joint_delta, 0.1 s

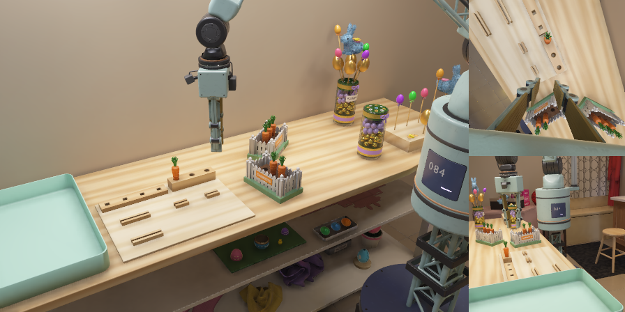R joints 35 44 107 0 29 -1, 640 -432 934, -1 0 -100, -56 -83 0, 40. Torso joints 203. Base. Camera 1193 645 1543, -43 -76 -48, -87 50 0

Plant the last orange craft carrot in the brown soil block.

R497517458501515406500 B500500500
